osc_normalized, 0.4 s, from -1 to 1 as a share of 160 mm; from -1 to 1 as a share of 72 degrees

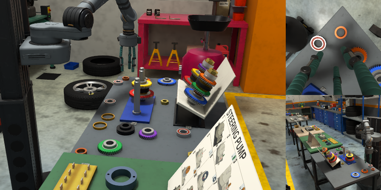R 468 267 52, 0 -1 -100, 35 94 -1, 56. Base. Camera 216 -1430 583, 18 91 -38, 98 -19 2

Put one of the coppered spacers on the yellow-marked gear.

[-0.031, 0.334, -0.198, 0.000, 0.000, 0.000, 0.13, 0.000, 0.000, 0.000]
